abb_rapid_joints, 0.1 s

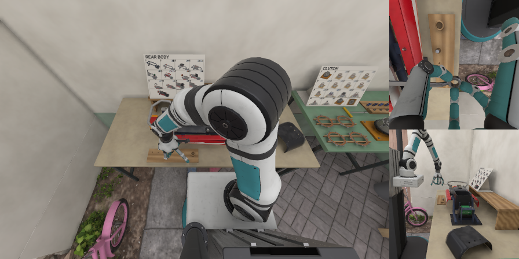R joints -52 18 127 -1 36 -74, 316 321 207, 0 -2 -100, -60 80 -1, 20, tips 0 -19 133, 112 -36 129, 12 15 133, -9 13 132, -57 -19 147. Torso joints 713. Base. Head 0 57. Camera 11 189 906, 54 0 -84, 0 -100 0
MoveAbsJ [-51.6,17.5,126.7,-0.8,36.3,-74.4], vmax, fine, tool0;
g_MoveTo 20.0;
Set_thumb [0.0,-18.8,133.1];
Set_index [111.7,-35.9,129.3];
Set_middle [11.6,15.2,132.5];
Set_ring [-9.1,13.3,131.8];
Set_little [-56.5,-18.7,147.0];
Set_torso [713.2];
Set_base [0.0,0.0,0.0];
Set_head [0.1,57.0];

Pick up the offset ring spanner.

MoveAbsJ [-52.0,17.7,127.1,-1.9,35.3,-73.1], vmax, fine, tool0;
g_MoveTo 5.2;
Set_thumb [0.0,0.2,116.8];
Set_index [111.7,-35.8,129.3];
Set_middle [1.0,-0.4,118.6];
Set_ring [-1.3,0.7,120.7];
Set_little [-56.5,-18.2,147.3];
